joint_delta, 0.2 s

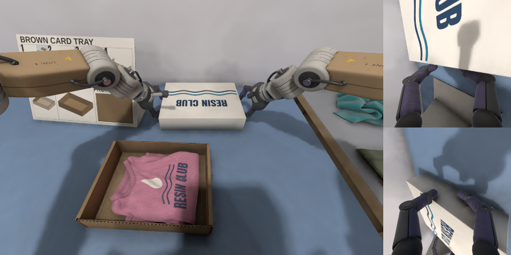R joints 104 26 -116 73 -36 -3 -44, 650 -196 839, 60 26 -76, -79 0 -62, 39, tips 0 -28 146, 0 28 146. L joints 103 16 -113 69 -39 -6 141, 650 124 841, 60 -26 -76, -78 0 -62, 40, tips 0 29 146, 0 -27 147. Torso joints 375. Base. Head 0 45. Camera 119 0 1245, 70 0 -71, 0 -100 0

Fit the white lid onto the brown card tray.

R506498502499495506499499t500500500i500500501 L505499504499496505500501t500500500i500499500 B500500500
